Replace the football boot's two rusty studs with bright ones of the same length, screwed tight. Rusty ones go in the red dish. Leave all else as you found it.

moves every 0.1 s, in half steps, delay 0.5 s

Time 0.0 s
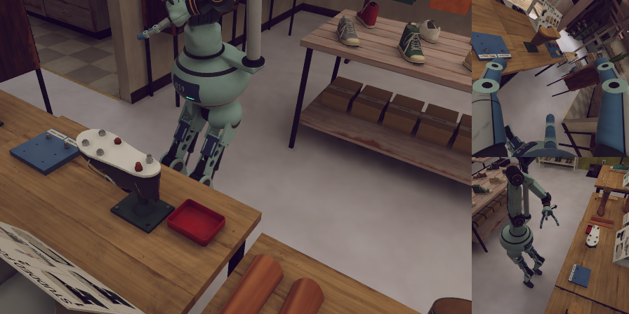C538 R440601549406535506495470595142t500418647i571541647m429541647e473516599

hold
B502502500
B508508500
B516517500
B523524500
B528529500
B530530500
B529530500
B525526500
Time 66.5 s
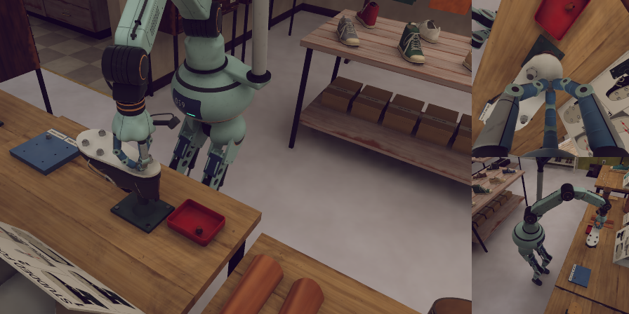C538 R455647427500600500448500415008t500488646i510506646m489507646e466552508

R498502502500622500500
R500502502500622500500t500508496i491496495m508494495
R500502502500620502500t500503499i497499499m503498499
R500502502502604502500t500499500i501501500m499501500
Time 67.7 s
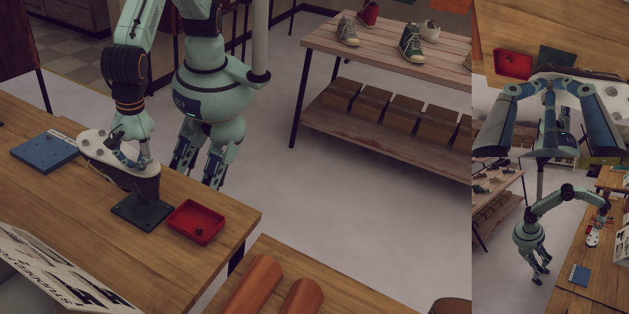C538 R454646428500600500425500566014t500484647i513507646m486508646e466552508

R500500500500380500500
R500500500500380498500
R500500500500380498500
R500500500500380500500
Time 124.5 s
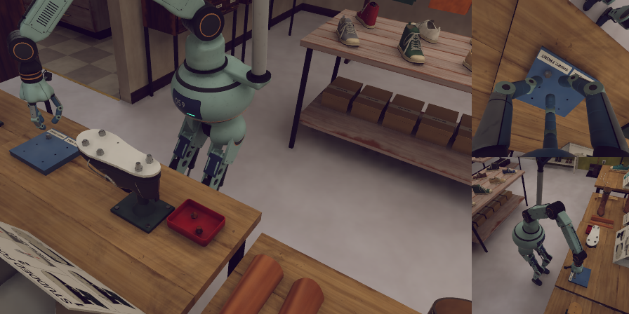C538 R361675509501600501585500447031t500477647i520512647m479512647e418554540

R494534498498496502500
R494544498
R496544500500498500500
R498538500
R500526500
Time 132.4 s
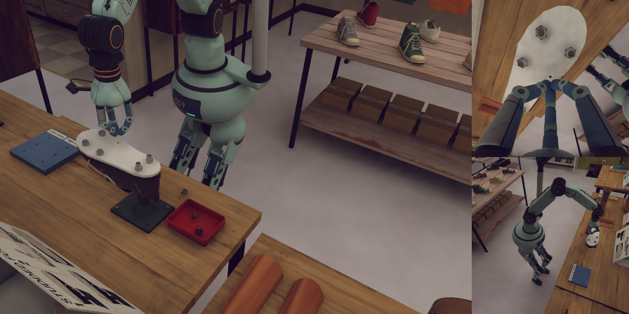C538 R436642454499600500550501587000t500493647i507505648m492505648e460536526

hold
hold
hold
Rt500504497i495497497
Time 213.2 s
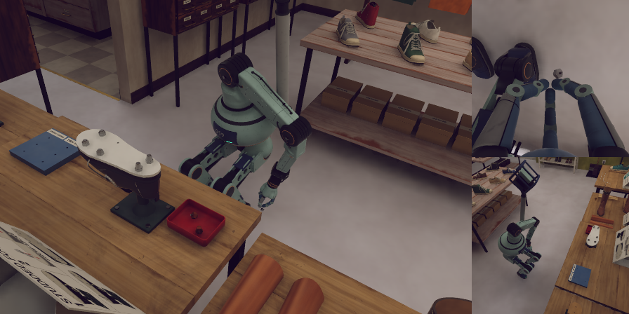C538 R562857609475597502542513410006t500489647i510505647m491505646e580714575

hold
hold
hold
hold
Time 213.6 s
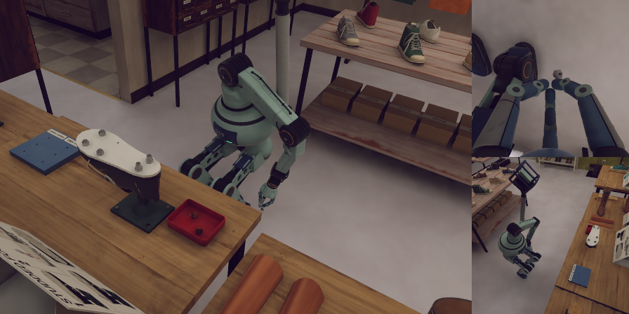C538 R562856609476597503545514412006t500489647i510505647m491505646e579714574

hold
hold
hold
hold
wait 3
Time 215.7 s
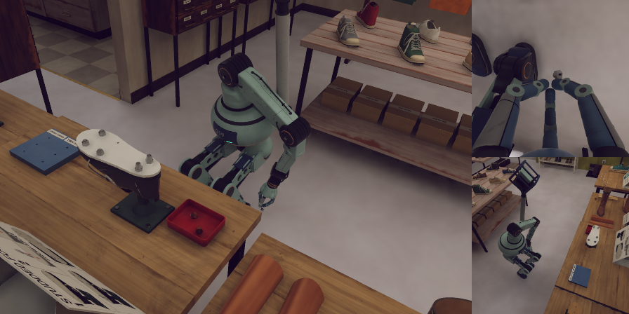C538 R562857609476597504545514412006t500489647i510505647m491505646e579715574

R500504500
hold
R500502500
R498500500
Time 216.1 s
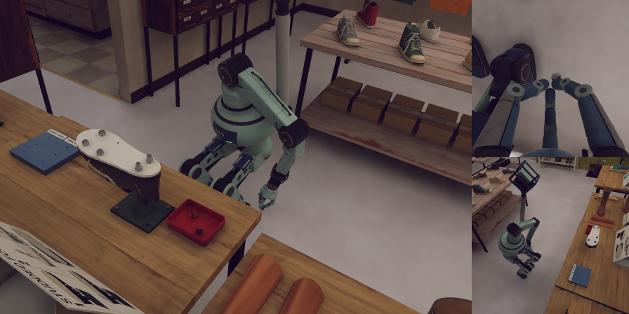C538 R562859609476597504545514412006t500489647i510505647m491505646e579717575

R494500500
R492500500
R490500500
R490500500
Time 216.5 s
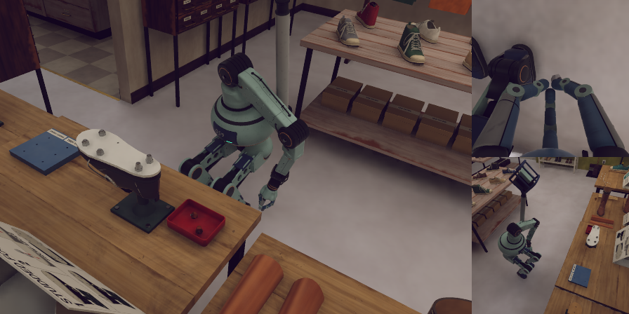C538 R562860609476597504545514412006t500489647i509505647m491505646e578718575

R492500498
R492500498
R492500498
R490500500
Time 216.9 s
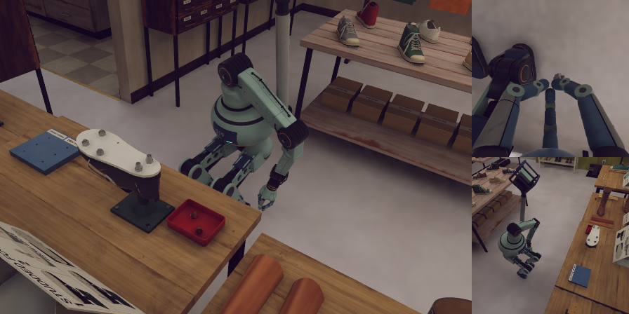C538 R561860609476597504545514412006t500489647i509505647m491505646e578718575

R490500500
R492500500
R494500500
R494500500
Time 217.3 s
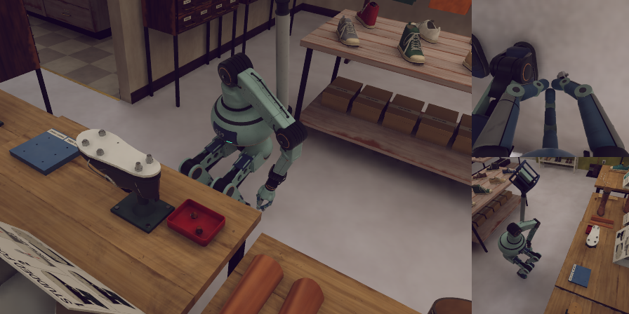C538 R559860609476597504545514412006t500489647i509505647m491505646e576719573

R494498500
R498494500
R502488500
R502490500
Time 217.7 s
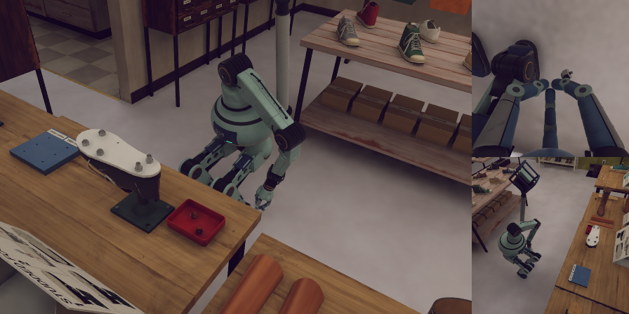C538 R557860609476597504545514412006t500489647i509505647m491505646e574719572

R500492500500500498500t500494500i505503500m494503500
R502494500500498494500t500490500i509506500m491506500
R504496500500498492500
R504496500500496490500
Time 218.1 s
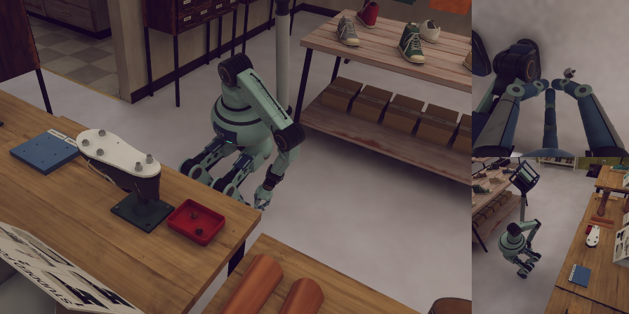C538 R556860609476597504545514412006t500489647i509505647m491505646e574719571

R506496500498494488500
R508498498499494486500i501500500
R508498500499494484500
R508498500499494484500
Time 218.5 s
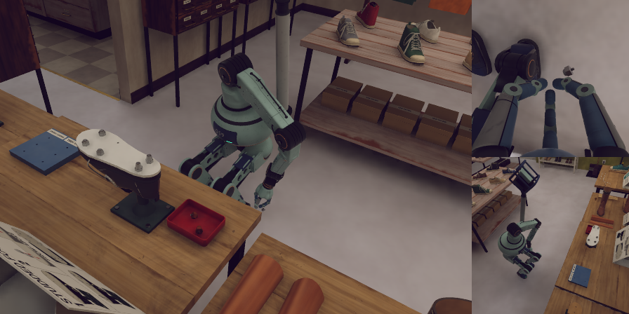C538 R557858609478598503546513412015t500484647i513507646m487507646e574717570

R508500502499494486500
R506500502498494488500
R506500500498496490500
R504500500500498494500
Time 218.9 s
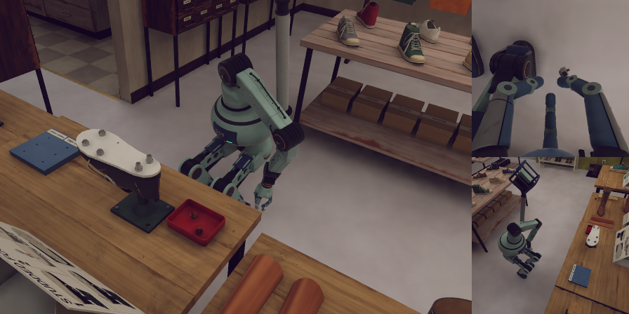C538 R558857609486599502550509414027t500479647i518511647m482511646e572717568

R502502500500498496500
hold
hold
hold
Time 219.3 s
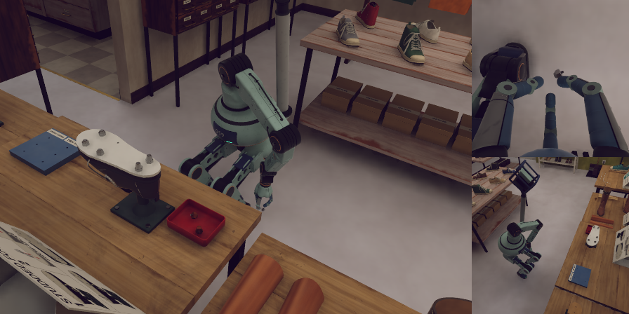C538 R560857609497600500555502416027t500479647i518511647m482511646e568718566

hold
hold
R504500498
R510500496
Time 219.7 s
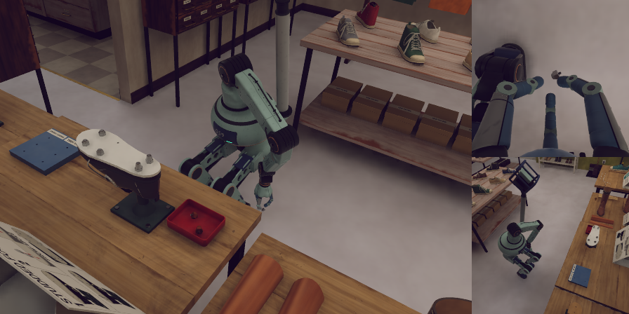C538 R561857609500600500556500417027t500479647i518511647m482511646e567719565

R518500493500498500500
R524502491
R530506491500496500500
R530508491
R526512491500498500500
R520514493500498500500
R514514495
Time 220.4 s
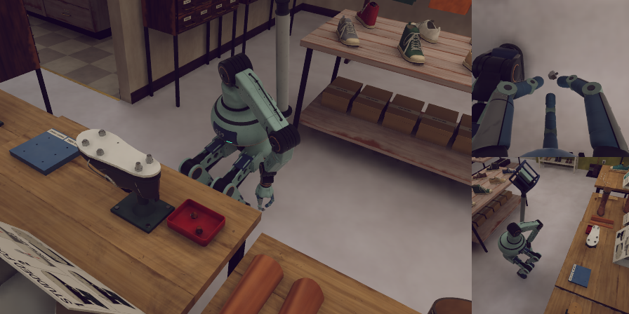C538 R563857608500600500556500417027t500479647i518511647m482511646e568718566

R508512496
R502510500
R500508500
R498504500
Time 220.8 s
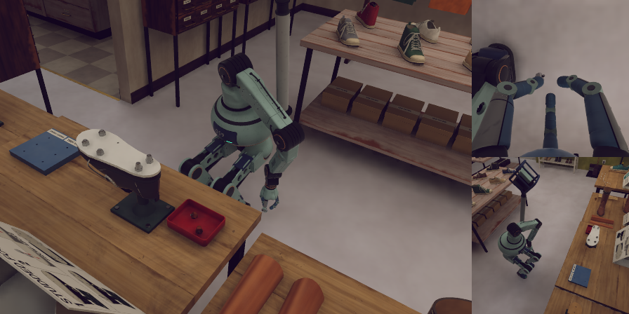C538 R569859606500600500558500418027t500479647i518511647m482511646e573717569

R494500500
R492500500
R492500500
R490498500
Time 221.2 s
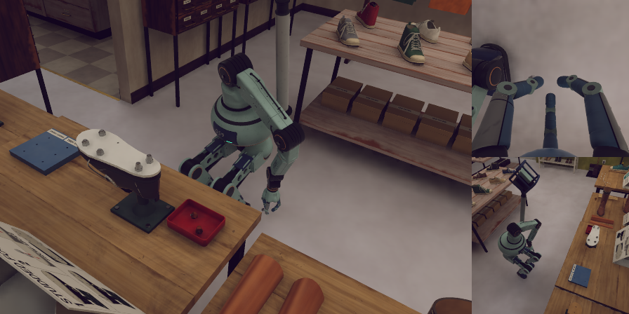C538 R571862605500600500559500419027t500479647i518511647m482511646e573719570

R490498498
R492498498
R492498500
R492498500t500499500
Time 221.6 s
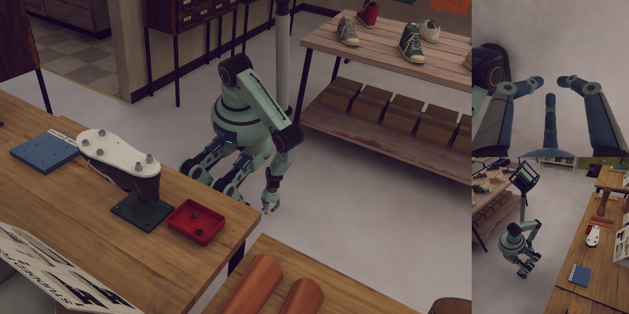C538 R570862605500600500559500419027t500479647i518511647m482511646e572719570

R492498500
R492498500
R492498500
R492500500
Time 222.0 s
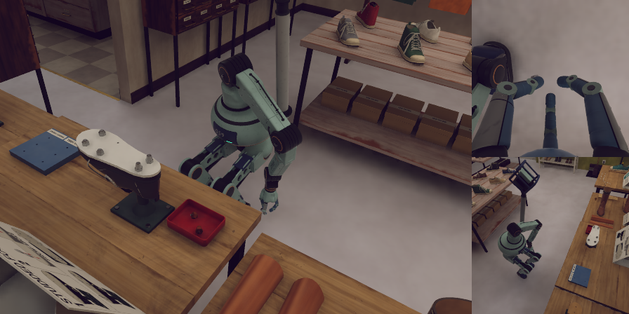C538 R568862605500600500559500419026t500479646i518511647m482511646e570719568

R492500500
R492500500
R492500500
R492500500t500499501
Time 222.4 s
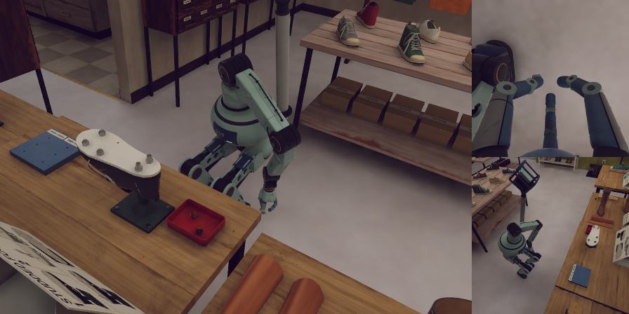C538 R566861605500600500559500419027t500478646i518511647m482511646e568720567

R492502500
R492504500
R492504500
R494502500t500496502
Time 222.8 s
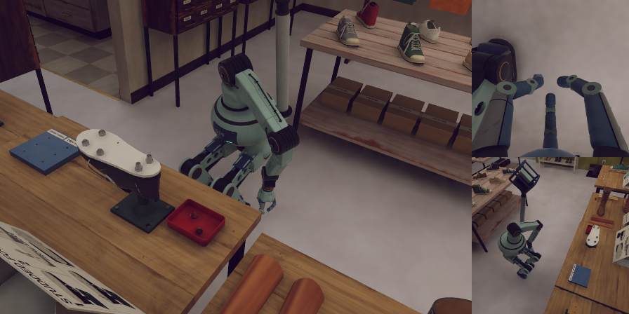C538 R565861605500600500559500419026t500479646i518511647m482511646e567720566

R496500500
R498496500t500496502
R500492500t500497501
R500490502
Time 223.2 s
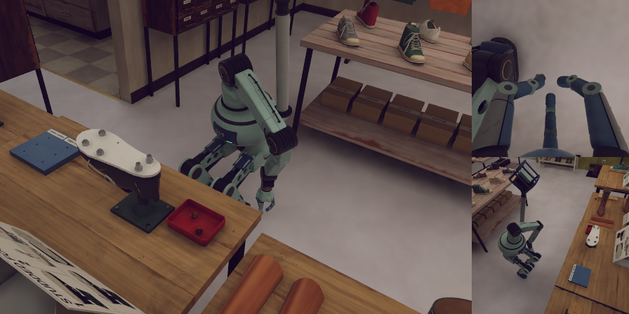C538 R563861605500600500559500419025t500481646i518511647m482511646e565720565

R498488506500502500500t500500499
R493490514500506500500t500501499
R491494520500508500500t500502499
R491498518500508500500
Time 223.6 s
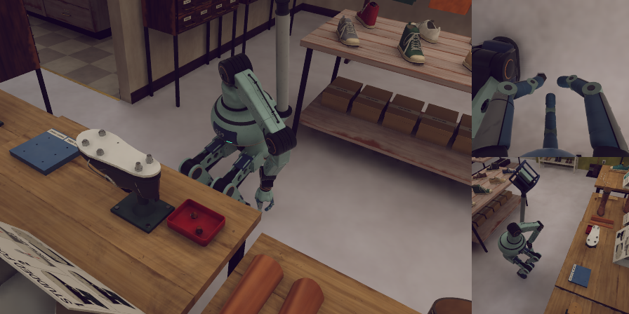C538 R562860605500600500559500419027t500478647i518511647m482511646e564720564

R496500512
R498500506500502500500
hold
hold
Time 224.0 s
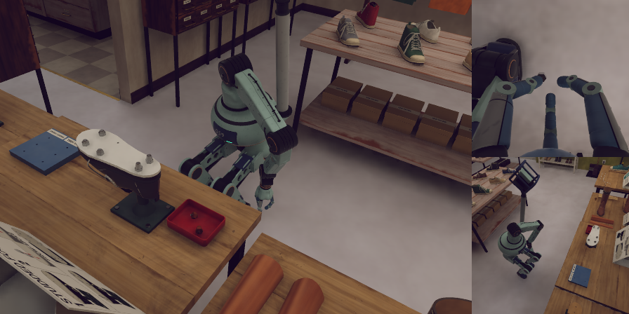C538 R562858606500600500557500418028t500477647i518511647m482511646e565719564

hold
hold
R496502500
R492508498
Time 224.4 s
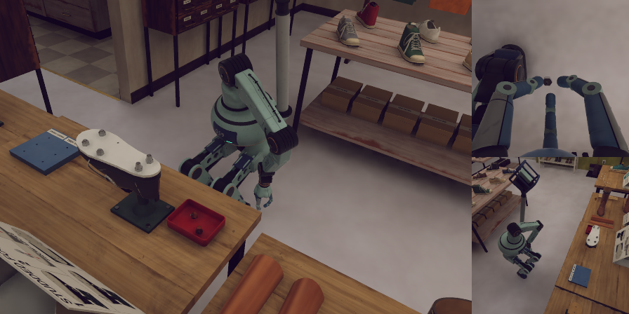C538 R561858609500600500554500416027t500478646i518511647m482511646e566720565

R490516498500502500500
R492522500
R496522500
R498518498
R498512500
R500508500
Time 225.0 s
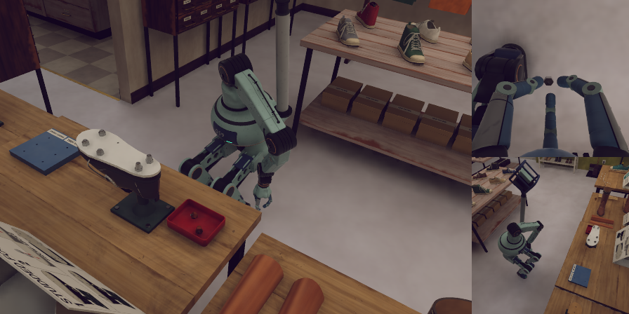C538 R559859609500600500553500416027t500478646i518511647m482511646e565720565

hold
Rt500505500i496498500m503498500
hold
Ri496498500m503498500
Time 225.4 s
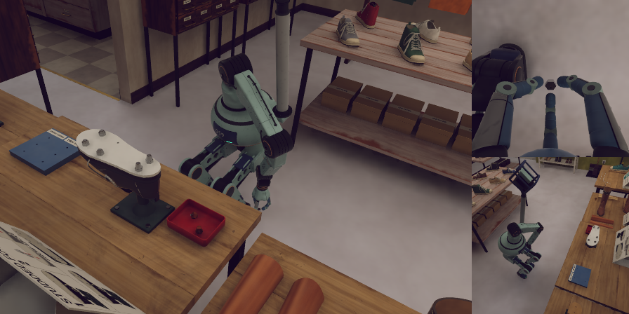C538 R559863609500600500553500415027t500478646i518511647m482511646e561724565

Rt500505500i496497500m504497500
Ri496497500
Rt500505500i496497500m504498500
Rt500499500i500500499m502499500
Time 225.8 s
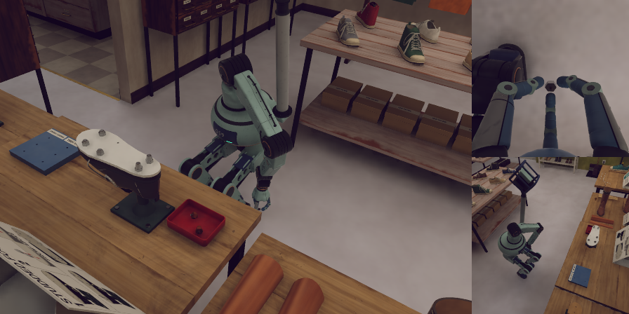C538 R559864609500600500553500415023t500481646i517510647m483510646e561725565

Rt500503498i495497497m504498498
Rt500506497i492495495m507496496
Rt500506498i493496497m505497497
Rt500504498i495497498m503498498
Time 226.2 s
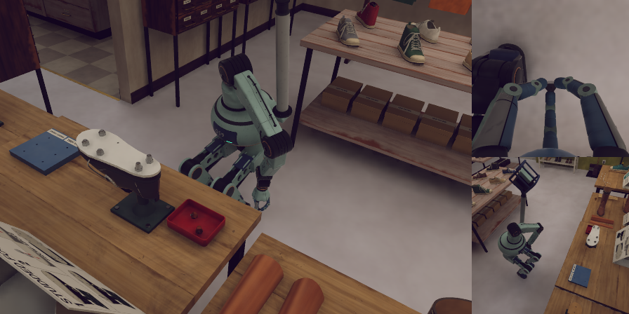C538 R559864609500600500553500415015t500485647i513508647m486508647e561725565

hold
hold
Rm504497498
hold
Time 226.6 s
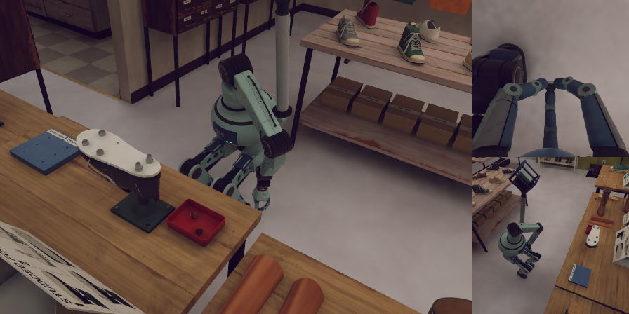C538 R559864609500600500553500415013t500486646i513507646m487507646e561725565

hold
R500498500
R500494500
R500492500
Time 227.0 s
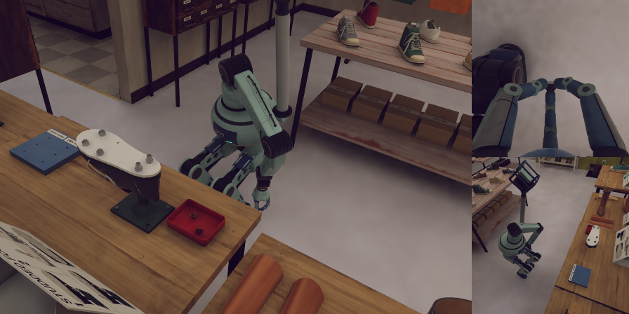C538 R559864609500600500553500415013t500486646i513508647m487508646e561725565

R500490500
R500490500
R500490502
hold
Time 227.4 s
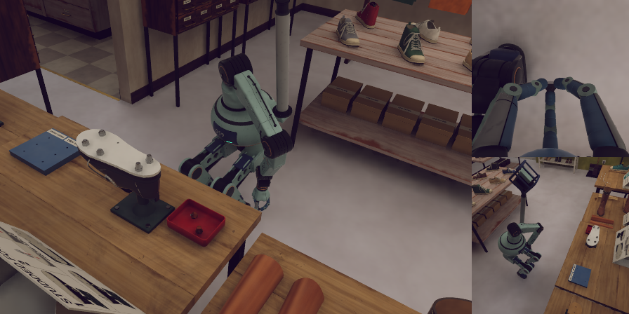C538 R559864609500600500553500415013t500486646i513508647m487507646e561725565

R500498500
hold
hold
hold
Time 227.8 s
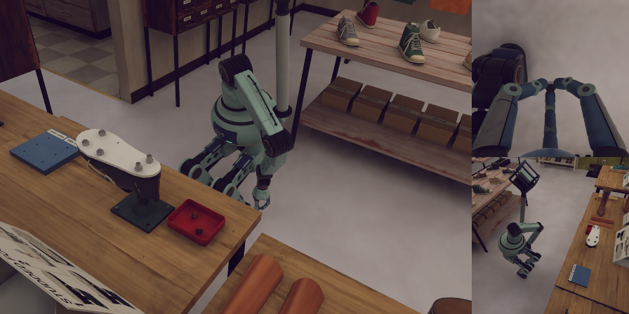C538 R559862609500600500553500415013t500486646i513508647m487507646e562723565

R504492496
R508480492
R517466485
R523454479
R531438465
R538428453
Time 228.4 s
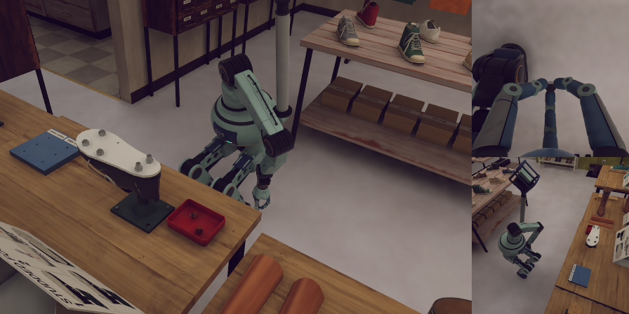C538 R559861609500600500553500415013t500486646i513508647m487507646e562723564

R542420441i495496498m505498498
R546414432500502500500t500504498i495495497
R549414426t500505498i494495496m506497497
R545416424i493495496
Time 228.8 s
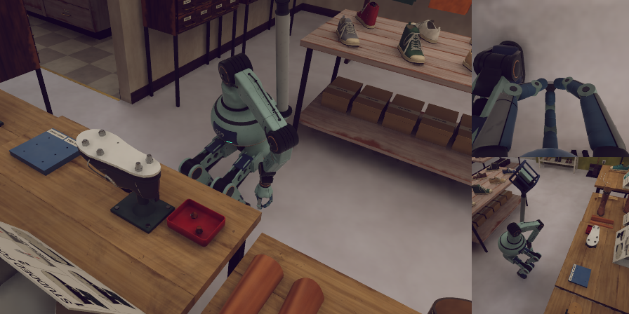C538 R562854606500600500553500415013t500486646i513508647m487507646e566715563

R535414423500502500500
R527410423
R513406424500504500500
R501406426502504502500
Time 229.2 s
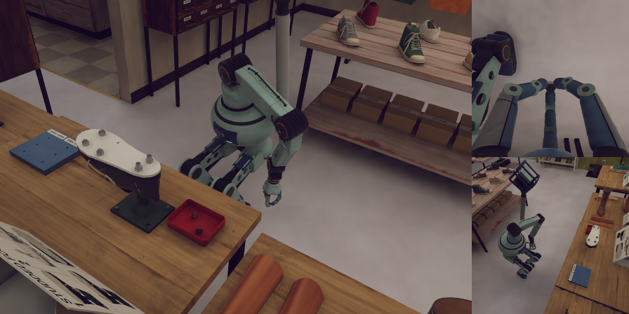C538 R571837593500600500552500415013t500486646i513507647m487508646e571694558

R491404428502504502500
R482404431500506502500
R474404433500506502500
R468404435502506502500
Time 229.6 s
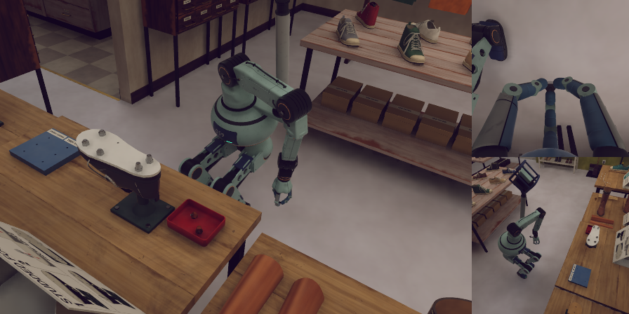C538 R578818576501600499551499414013t500486646i513507646m487507646e568671555

R464406439502506500500
R460408443502506500500
R454408444502506502500
R448410444502506502500
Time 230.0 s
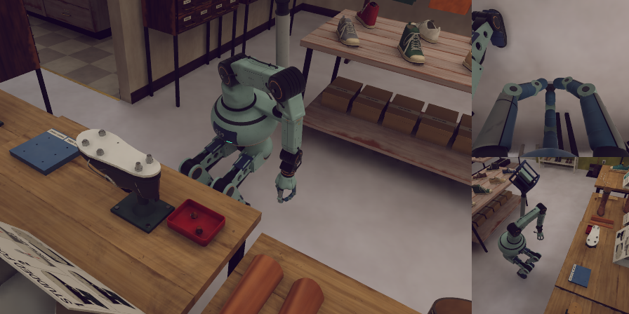C538 R577797560500600500548500412013t500486646i513507646m487507646e557649553

R438410448500508500500
R430416453500508500500
R421422459502508502500
R413424463502508502500
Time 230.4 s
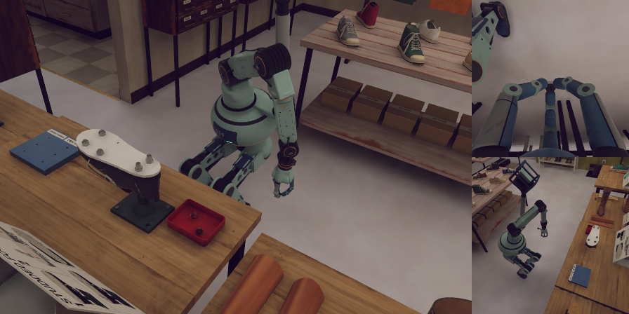C538 R569775546501600500544499410013t500486646i513507646m487507646e542630556

R407430469500508500500
R401436474500510500500
R397442480500510502500
R395448484502510502500
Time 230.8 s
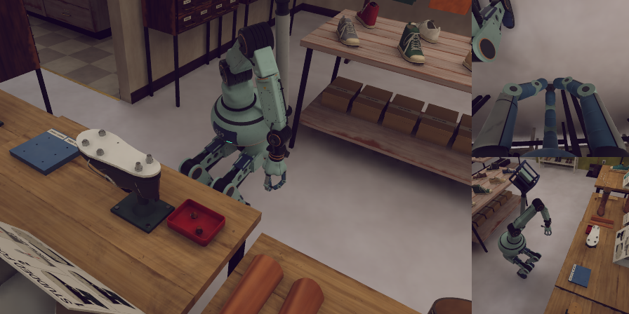C538 R555756534501600499539499408013t500486646i513507646m487507646e527615563

R390452488502510502500i494496497m505496497
R388456490500508502500
R394464494500508502500
R400468498500508502500
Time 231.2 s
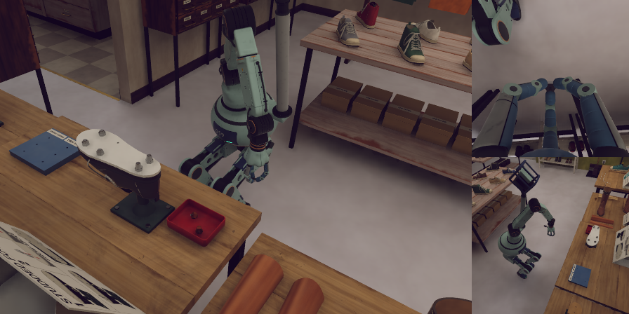C538 R535740528501600500532499405013t500486646i513507646m487507646e512605572

R416476501500508502500
R432482500500506502500
R452488500500504502500i495496498m504497498
R468492501t500505498i496497498m503498499
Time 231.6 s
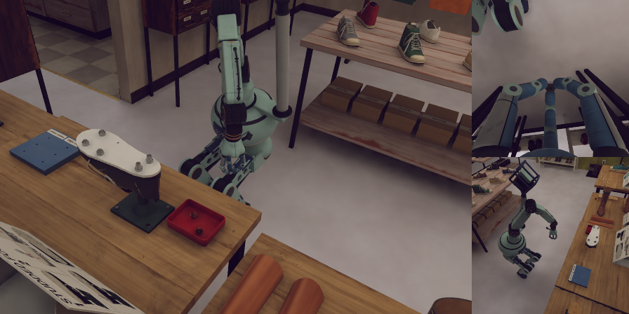C538 R511729525501600500526500403013t500486646i513507646m487507646e502600581

R482496501t500504498
R494500500
hold
hold
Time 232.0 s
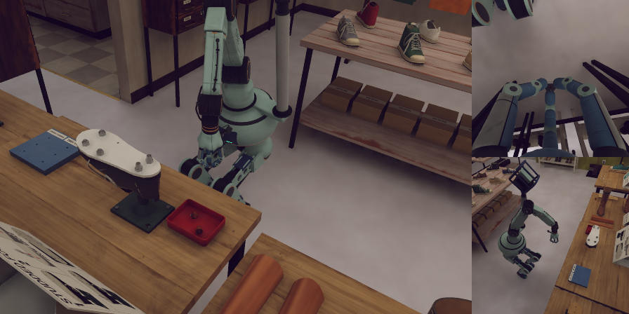C538 R492724526501600500520499402013t500486646i513507646m487507646e497598586

hold
R500498500
R500494500e500496500
R502484500e502488502
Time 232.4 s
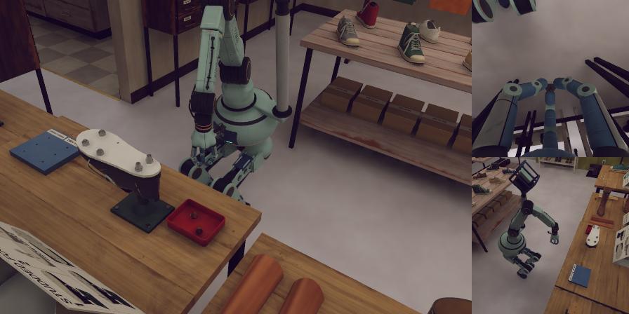C538 R488723526500600500520500402013t500486646i513507647m487507646e496597587

R502474500e502480504
R500466500e504472504
R500458500e504464506
R500448502e506458508
R500444502e508454510
